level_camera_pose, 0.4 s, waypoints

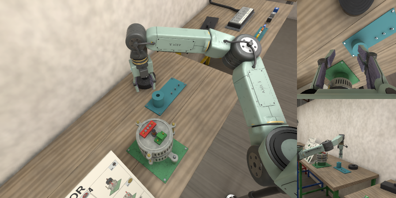R -71 553 496, 1 100 -1, 96 0 28, 60. Base. Camera 700, -8 79 60, 100 10 0
R482638374501600499596500528060 B500500500

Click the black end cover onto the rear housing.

R479650413500600500599500488060
